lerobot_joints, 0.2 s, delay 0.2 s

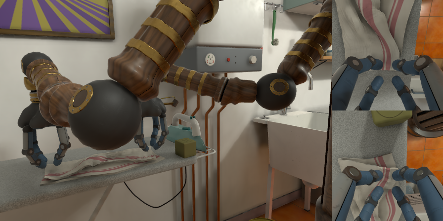R joints -78 35 34 80 -20 -109 -88, 451 322 945, 0 0 -100, -65 76 0, 34, tips 0 -27 179, 26 0 178, 0 27 179, -27 0 179. L joints 96 38 -74 101 38 -109 32, 478 641 947, 0 0 -100, -72 -70 0, 34, tips 0 26 179, 27 0 179, 0 -27 179, -26 0 178. Torso joints 500. Camera -235 591 1181, 88 -44 -15, -45 -89 -4
{"right_j1.pos": -78.3, "right_j2.pos": 35.2, "right_j3.pos": 34.2, "right_j4.pos": 79.9, "right_j5.pos": -19.9, "right_j6.pos": -108.9, "right_j7.pos": -87.7, "right_grip.pos": 17, "right_thumb_x.pos": 0.0, "right_thumb_y.pos": -26.6, "right_thumb_z.pos": 178.7, "right_index_x.pos": 26.4, "right_index_y.pos": 0.1, "right_index_z.pos": 178.3, "right_middle_x.pos": 0.0, "right_middle_y.pos": 26.6, "right_middle_z.pos": 178.9, "right_ring_x.pos": -26.6, "right_ring_y.pos": 0.0, "right_ring_z.pos": 178.9, "left_j1.pos": 96.1, "left_j2.pos": 37.8, "left_j3.pos": -73.5, "left_j4.pos": 101.1, "left_j5.pos": 38.3, "left_j6.pos": -108.8, "left_j7.pos": 31.8, "left_grip.pos": 17, "left_thumb_x.pos": 0.0, "left_thumb_y.pos": 26.5, "left_thumb_z.pos": 178.5, "left_index_x.pos": 26.7, "left_index_y.pos": 0.0, "left_index_z.pos": 179.0, "left_middle_x.pos": -0.2, "left_middle_y.pos": -26.8, "left_middle_z.pos": 178.8, "left_ring_x.pos": -26.5, "left_ring_y.pos": 0.0, "left_ring_z.pos": 178.5, "t1.pos": 499.8}

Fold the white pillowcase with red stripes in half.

{"right_j1.pos": -79.8, "right_j2.pos": 34.9, "right_j3.pos": 37.1, "right_j4.pos": 77.1, "right_j5.pos": -20.6, "right_j6.pos": -104.9, "right_j7.pos": -80.6, "right_grip.pos": 17, "right_thumb_x.pos": 0.0, "right_thumb_y.pos": -26.7, "right_thumb_z.pos": 178.7, "right_index_x.pos": 26.8, "right_index_y.pos": 0.1, "right_index_z.pos": 178.5, "right_middle_x.pos": 0.0, "right_middle_y.pos": 26.4, "right_middle_z.pos": 178.4, "right_ring_x.pos": -26.5, "right_ring_y.pos": 0.2, "right_ring_z.pos": 179.2, "left_j1.pos": 97.2, "left_j2.pos": 35.9, "left_j3.pos": -75.2, "left_j4.pos": 99.2, "left_j5.pos": 36.1, "left_j6.pos": -106.1, "left_j7.pos": 30.3, "left_grip.pos": 17, "left_thumb_x.pos": 0.0, "left_thumb_y.pos": 26.0, "left_thumb_z.pos": 177.8, "left_index_x.pos": 26.5, "left_index_y.pos": 0.0, "left_index_z.pos": 178.5, "left_middle_x.pos": -0.2, "left_middle_y.pos": -26.7, "left_middle_z.pos": 178.8, "left_ring_x.pos": -26.9, "left_ring_y.pos": 0.0, "left_ring_z.pos": 178.7, "t1.pos": 500.2}
